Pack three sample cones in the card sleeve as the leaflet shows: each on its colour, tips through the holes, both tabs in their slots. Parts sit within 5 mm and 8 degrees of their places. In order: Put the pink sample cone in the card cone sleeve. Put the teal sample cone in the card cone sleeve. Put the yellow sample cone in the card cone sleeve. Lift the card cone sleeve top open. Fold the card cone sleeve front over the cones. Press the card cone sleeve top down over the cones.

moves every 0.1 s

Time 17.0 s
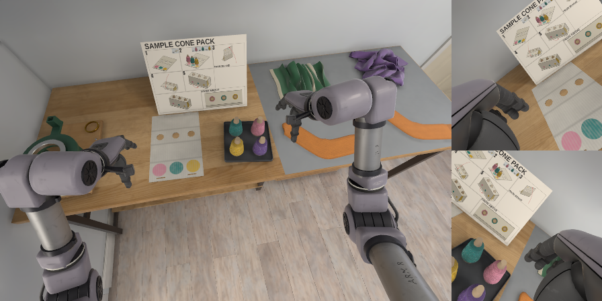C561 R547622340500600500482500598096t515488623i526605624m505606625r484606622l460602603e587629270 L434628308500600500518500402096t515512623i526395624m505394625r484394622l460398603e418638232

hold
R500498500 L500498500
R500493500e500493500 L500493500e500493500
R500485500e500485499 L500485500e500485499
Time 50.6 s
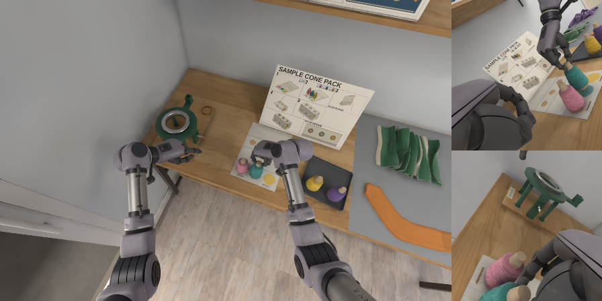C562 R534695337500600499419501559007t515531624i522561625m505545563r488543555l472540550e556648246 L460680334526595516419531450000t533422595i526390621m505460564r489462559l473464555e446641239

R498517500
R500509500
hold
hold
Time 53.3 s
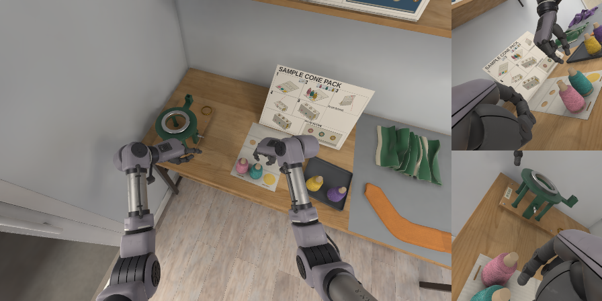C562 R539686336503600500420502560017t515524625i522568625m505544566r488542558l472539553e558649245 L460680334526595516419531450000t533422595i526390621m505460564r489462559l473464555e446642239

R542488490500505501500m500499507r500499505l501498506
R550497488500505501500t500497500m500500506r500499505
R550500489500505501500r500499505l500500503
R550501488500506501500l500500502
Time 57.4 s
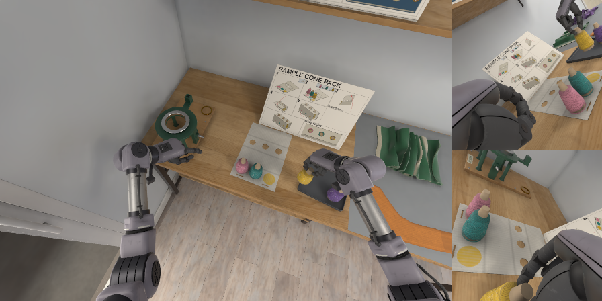C562 R580686325500600500445500583006t514532624i522563625m505543564r488542557l473539552e602643225 L460680334526595516419531450000t533422595i526390621m505460564r489462559l473464555e446642239

R443502511500509500500
R443504510500509500500
R448508509500508500500
R462517506500506500500
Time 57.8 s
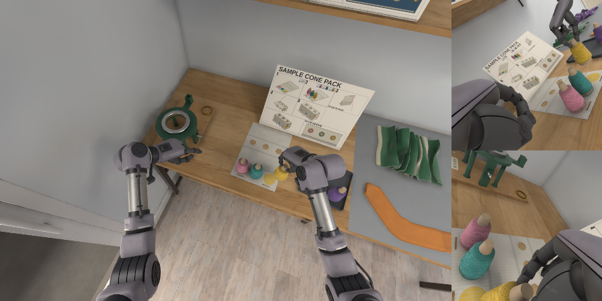C562 R556688329500600500456500590007t514532624i522563625m505544563r488543556l472540551e571653229 L460680334526595516419531450000t533422595i526390621m505460564r489462559l473464555e446641239

R477525504500504499500
R491525502
R497519501
R500509500
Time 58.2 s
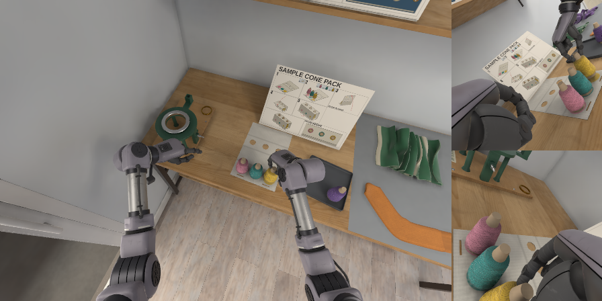C562 R550697331500600500459500591007t514532624i522563625m505544563r488543556l472540551e562654229 L460680334526595516419531450000t533422595i526390621m505460564r489462559l473464555e446641239

hold
R500500500
hold
hold
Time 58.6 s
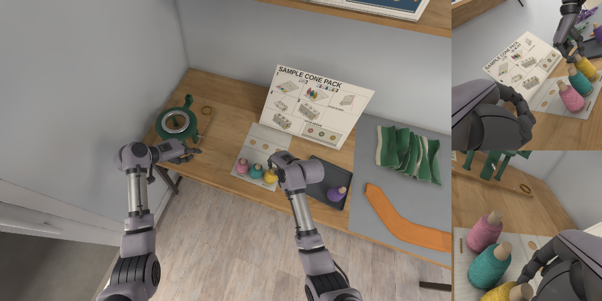C562 R550698331500600500459500591007t514532624i522563625m505544563r488543556l472540551e562654229 L460680334526595516419531450000t533422595i526390621m505460564r489462559l473464555e446642239

R500502499
R500503499
R501504498
R501504498
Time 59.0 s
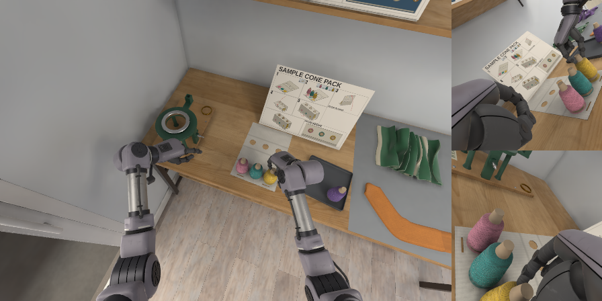C562 R550699330500600500459500591007t514532624i522563625m505544563r488543556l472540551e562654228 L460680334526595516419531450000t533422595i526390621m505460564r489462559l473464555e446641240

R500504499
R500504500
R500503500
R500500500
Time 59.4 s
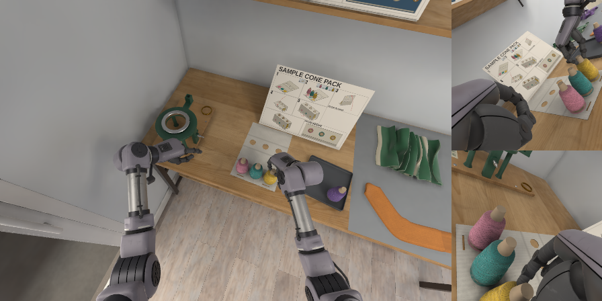C562 R550701330500600500459500591007t514532624i522563625m505544563r488543556l472540551e562654228 L460680334526595516419531450000t533422595i526390621m505460564r489462559l473464555e446642239

hold
hold
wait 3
Rt503511496m500501500
Rt503509498i499492498
